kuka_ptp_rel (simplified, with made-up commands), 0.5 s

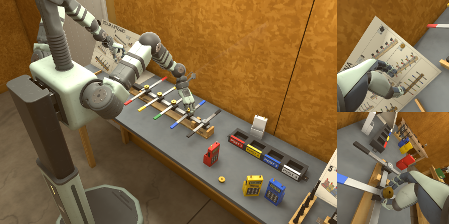R joints 119 -7 11 85 53 -44 91, 493 -260 91, 0 1 -100, -39 -92 -1, 36, tips 12 15 105, 20 63 105, 5 63 105, -8 34 55. L joints 148 17 -4 118 2 8 -17, 514 280 166, -1 0 -100, -100 -1 1, 37, tips 13 -14 104, 20 -64 106, 5 -64 105, -9 -34 56. Torso joints 781. Base. Camera -380 -960 1031, 55 53 -65, 68 -73 -2

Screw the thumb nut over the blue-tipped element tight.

R: PTP_REL {A1 11.63, A2 2.41, A3 -4.94, A4 28.79, A5 -21.02, A6 48.34, A7 -36.30}
L: PTP_REL {A1 -0.16, A2 -0.02, A3 0.05, A4 -0.19, A5 0.00, A6 -0.08, A7 0.03}
L: GRIP(36.3)
